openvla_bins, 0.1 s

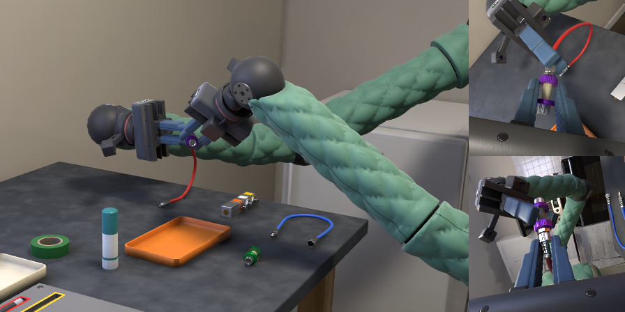R -84 -40 1451, 81 10 -58, 7 96 26, 12. L -75 -32 1408, -54 41 74, 79 55 27, 20. Camera 1352, 4 -96 -26

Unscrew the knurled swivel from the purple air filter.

128 128 128 124 121 156 0 128 128 128 128 128 128 0
